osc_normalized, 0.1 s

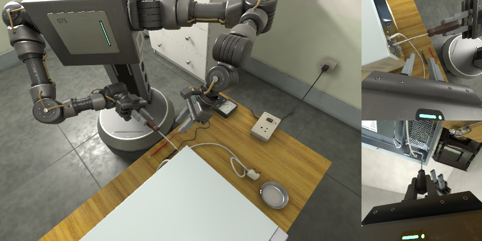R 427 243 255, 70 71 0, -61 61 -51, 22. L 454 367 267, 21 -60 -77, -97 -24 -8, 35. Camera 821 407 801, -58 -6 -81, -3 100 -6

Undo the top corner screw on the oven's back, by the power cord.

[-0.004, -0.006, 0.001, -0.214, -0.216, -0.009, 0.78, 0.000, 0.000, 0.000, 0.000, 0.000, 0.000, 0.36]
